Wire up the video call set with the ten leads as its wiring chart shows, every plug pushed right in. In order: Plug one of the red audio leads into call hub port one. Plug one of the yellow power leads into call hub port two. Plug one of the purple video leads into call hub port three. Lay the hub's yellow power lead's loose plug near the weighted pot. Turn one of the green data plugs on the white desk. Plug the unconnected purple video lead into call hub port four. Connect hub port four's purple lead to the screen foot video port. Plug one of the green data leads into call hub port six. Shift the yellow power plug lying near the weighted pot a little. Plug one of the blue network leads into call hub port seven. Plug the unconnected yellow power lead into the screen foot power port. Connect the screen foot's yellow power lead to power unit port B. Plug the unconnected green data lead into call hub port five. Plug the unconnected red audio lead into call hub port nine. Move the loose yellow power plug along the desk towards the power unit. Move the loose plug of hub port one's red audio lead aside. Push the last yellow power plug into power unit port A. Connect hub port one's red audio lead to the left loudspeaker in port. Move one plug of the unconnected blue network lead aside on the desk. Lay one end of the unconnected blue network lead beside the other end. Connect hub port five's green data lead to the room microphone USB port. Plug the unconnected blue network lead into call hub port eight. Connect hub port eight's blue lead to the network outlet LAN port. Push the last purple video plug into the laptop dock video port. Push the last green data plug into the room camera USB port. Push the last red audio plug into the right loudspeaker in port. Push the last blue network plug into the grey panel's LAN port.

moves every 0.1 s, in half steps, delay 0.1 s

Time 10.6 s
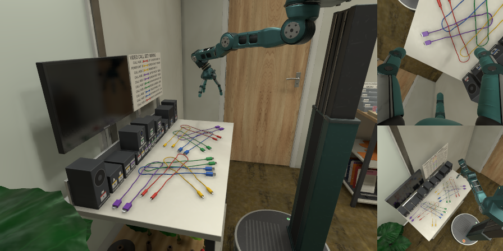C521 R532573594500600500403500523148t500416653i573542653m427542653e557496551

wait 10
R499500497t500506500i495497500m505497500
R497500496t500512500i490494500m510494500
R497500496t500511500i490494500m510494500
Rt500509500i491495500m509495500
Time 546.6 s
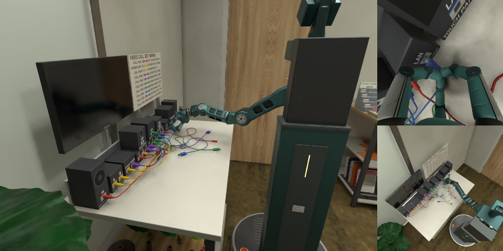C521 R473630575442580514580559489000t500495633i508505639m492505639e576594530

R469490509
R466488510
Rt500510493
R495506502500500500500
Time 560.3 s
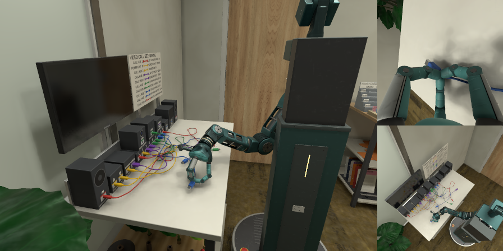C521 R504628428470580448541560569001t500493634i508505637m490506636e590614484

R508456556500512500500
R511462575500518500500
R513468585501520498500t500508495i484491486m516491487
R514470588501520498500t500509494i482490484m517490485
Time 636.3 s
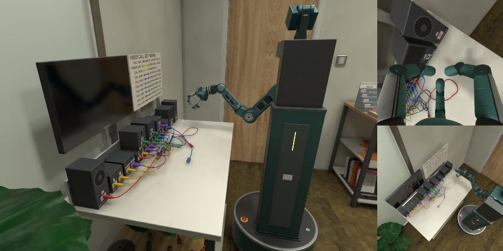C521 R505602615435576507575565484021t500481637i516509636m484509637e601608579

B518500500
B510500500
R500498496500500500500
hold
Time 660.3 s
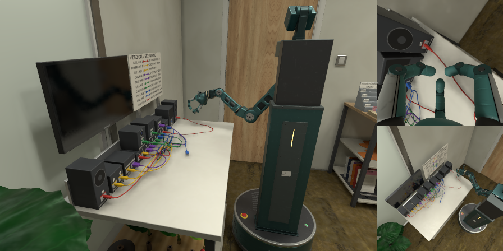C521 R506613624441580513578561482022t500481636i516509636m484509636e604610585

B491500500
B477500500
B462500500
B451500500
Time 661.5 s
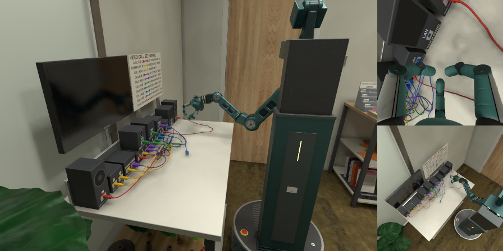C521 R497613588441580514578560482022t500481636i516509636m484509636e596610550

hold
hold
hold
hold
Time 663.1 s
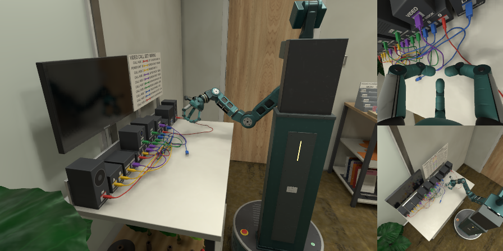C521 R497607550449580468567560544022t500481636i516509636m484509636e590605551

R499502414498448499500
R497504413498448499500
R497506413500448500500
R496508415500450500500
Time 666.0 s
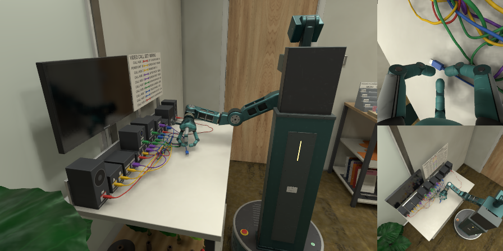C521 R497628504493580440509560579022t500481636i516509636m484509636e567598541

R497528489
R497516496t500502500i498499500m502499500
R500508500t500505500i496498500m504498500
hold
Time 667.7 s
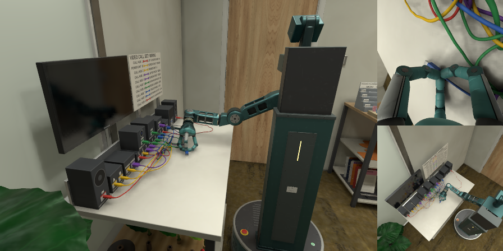C521 R496634502494580440508560580002t500492633i508505636m491505636e566597540

Rm510494493
Rt500504498i490494492m511494492
Ri489494491m512493491
Rt500505497i488493490
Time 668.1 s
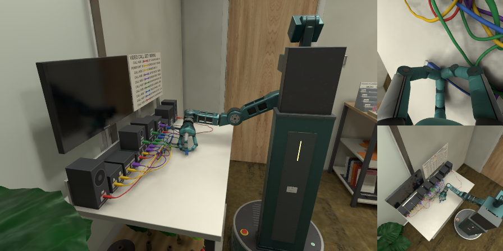C521 R496634502494580440508560580001t500493633i508505636m491505636e566597540

Ri487493490m513492490
Rt500506496i487492489m514492489
R500502500
R500500504t500507495i485491487m515491487
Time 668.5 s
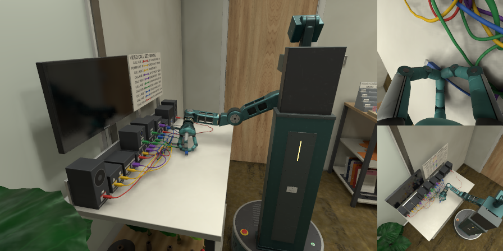C521 R496634502494580440508560580001t500494633i508505636m491505636e566597540

R498494513m516491487
R497480519t500508494i484491486m516491486
R499464520i483490485m517490485
R507454522t500509494
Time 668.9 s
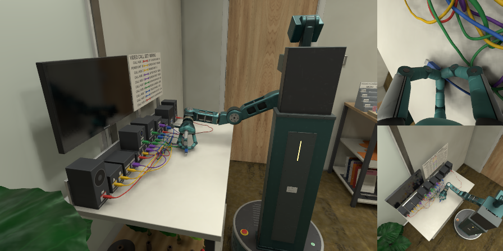C521 R496631505494580440508560580001t500494634i508505636m491505636e566596541

R519450525i482490484m518490484
R529452540500502500500
R534458556500508500500
R526470572500522500500
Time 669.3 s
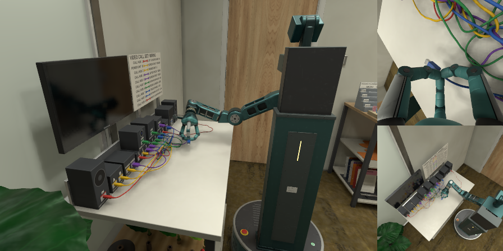C521 R500620513493580441509560580001t500494634i508505637m491505637e568598544

R514480583497536501500
R501486586497546501500
R495492585499550502500
R493496584499552502500
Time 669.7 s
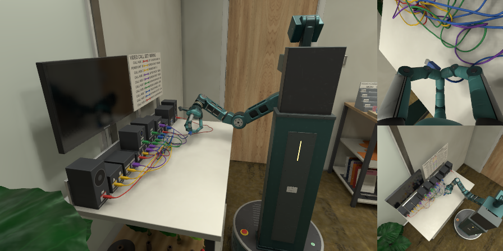C521 R502616531475579445531561573001t500494634i508505637m491505637e576607552

R493500584499552502500
R490502585499552502500
R489504587499554502500
R490506585499554502500
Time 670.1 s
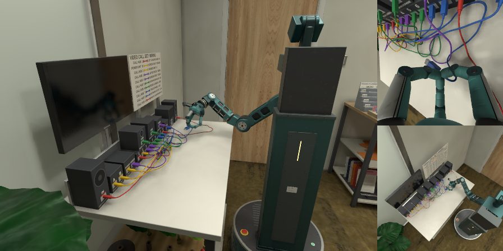C521 R500616550455579458556562555001t500494634i508505637m491505637e585614556

R493508584499554502500
R491510583499552502500
R489512582501552503500
R490516585501554503500
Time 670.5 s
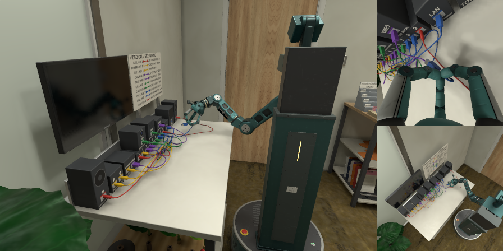C521 R497618569441578478573563528001t500494634i508505637m491505637e591619557

R490518585499556502500
R489520584499554502500
R487522579501550503500
R479524568501542503500
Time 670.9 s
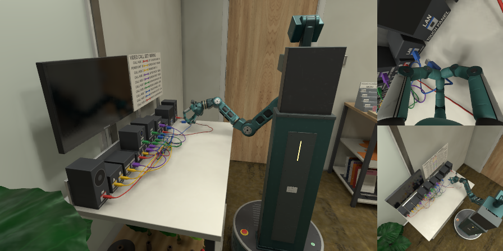C521 R495622589436577503576564496001t500494634i508505637m491505637e594621556

R469524552502532501500
R459520533502518501500
R452516518500508500500
R463510510
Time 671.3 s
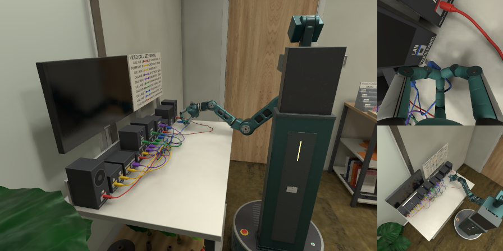C521 R488626599437576516574565481001t500494634i508505637m491505637e591619556

R478506504
R488504501
hold
hold
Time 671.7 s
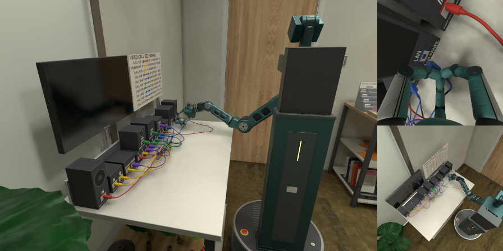C521 R483628601437576516574565481001t500494634i508505637m491505637e587616557

hold
R494498504496504498500
R487496507493508496500
R487496504
R490498502
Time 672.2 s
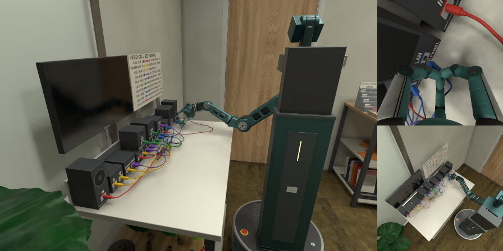C521 R482627601439577516574563477001t500494634i508505637m491505637e585614557

R496502500
R496504498
R496504498
R496504500
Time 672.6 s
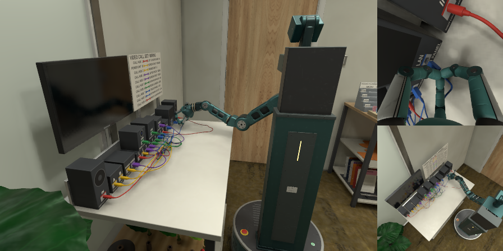C521 R480628601439578516574563476001t500494634i508505637m491505637e584612557

R495500502
R492496503
hold
R490498502500500500500
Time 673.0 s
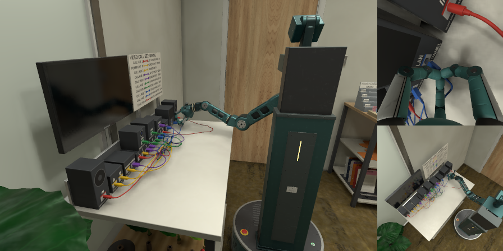C521 R480628601439578516574563476001t500494634i508505637m491505637e584612558

hold
hold
hold
R504498497
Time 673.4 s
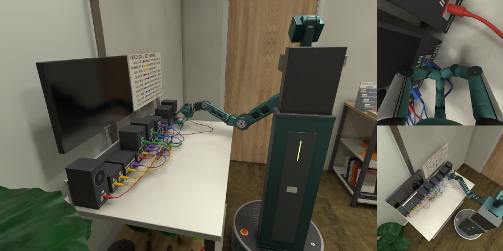C521 R480628602440578516574562476001t500494634i508505637m491505637e583612558

R514498494
R515504497
hold
hold
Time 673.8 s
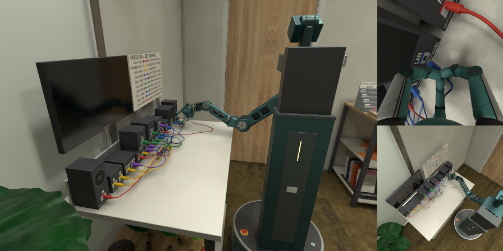C521 R482628601439578516574563476001t500494634i508505637m491505637e585614557

hold
hold
R498496504
R495492509503502499500
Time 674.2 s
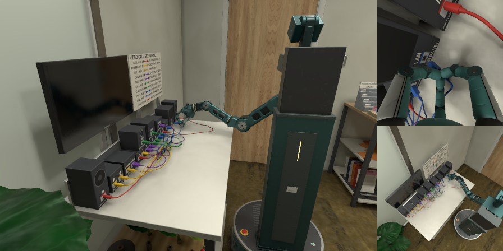C521 R482628601439578516574563476001t500494634i508505637m491505637e585614557

R494494508
R493500501
R494504499
R495504497
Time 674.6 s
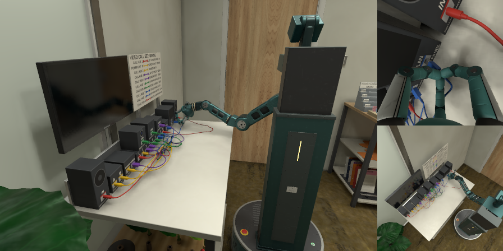C521 R481627602440578517574563476001t500494634i508505637m491505637e584612557

R496504498
R496502500
R495500502
R495498502
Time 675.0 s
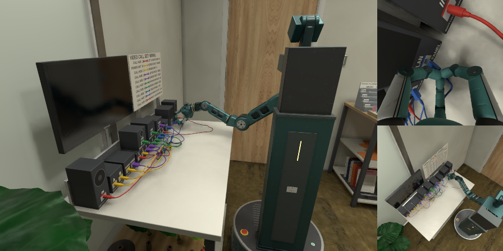C521 R480628602440578517574563476000t500494634i508505637m491505637e584612557

R495498502
R495498502
hold
hold
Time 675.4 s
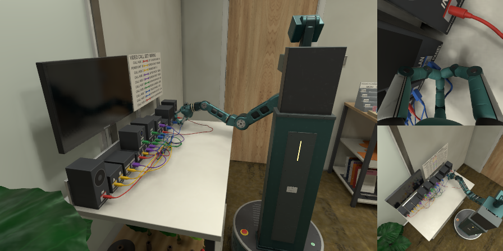C521 R479628602440578517574563476001t500494634i508505637m491505637e583611558

Rt500511492i480489482m519489482
Ri480488481m520488481
R496502498t500511491
R494502499
R490502502
R487500503
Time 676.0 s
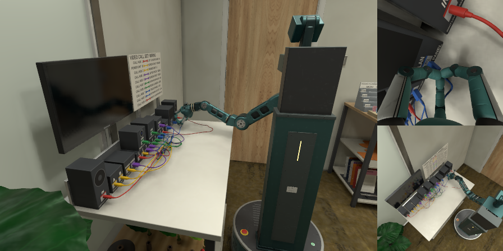C521 R479628602440578517574563476000t500494634i508505637m491505637e583611558

R487500503
R483498503
R480500503
R479500503
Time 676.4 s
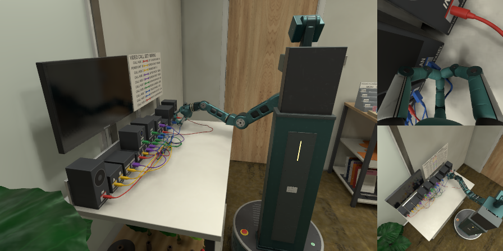C521 R478628602440578517574562476000t500494634i508505637m491505637e582610558

R483500503
R483498503
hold
hold
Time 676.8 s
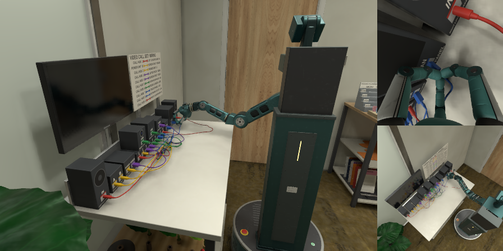C521 R477628602440578517574562476001t500494634i509505637m491505637e581609558

R490498502t500509493i482489483m518489483
R497498501t500501498i491495491m509495491
R500500500t500491502i503502498m497502498
Rt500487503i508504500m492504500
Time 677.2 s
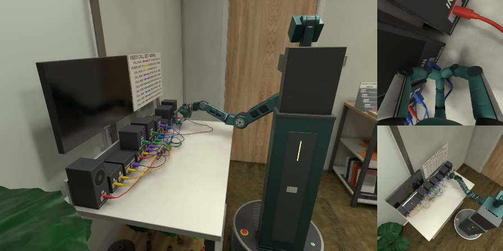C521 R477628602440578517574563476001t500494633i509505636m491505636e581609558

Rt500488503i509505501m491505501
Rt500491502m494504501
R500498500t500498501i502501501m498501501
R503494499
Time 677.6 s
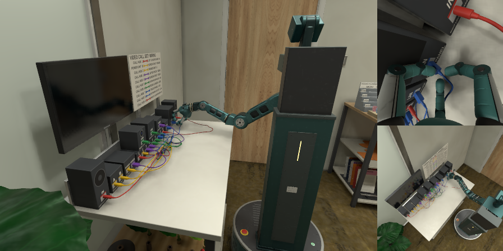C521 R477628602440578517574563476023t500480636i517510637m483510636e581609558

R510488498i499500500
R523478494
R538466492
R553454489
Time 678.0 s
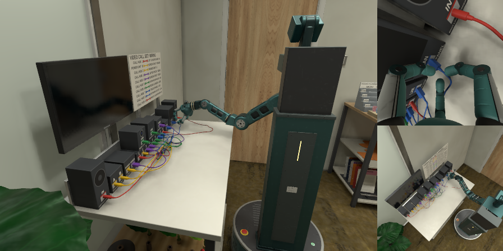C521 R480624601440578517574563476022t500481637i516509637m483510637e583611558

R563446487
R556438488
R539434490
R518442496
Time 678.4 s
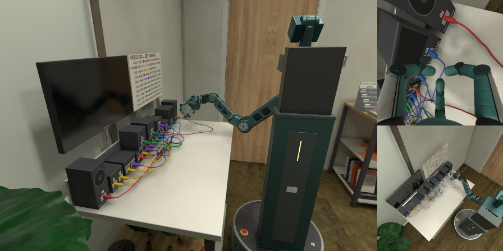C521 R492611599439577518574563476022t500481637i516509637m483510637e587616557

R504458500
R502478501
hold
R500500500
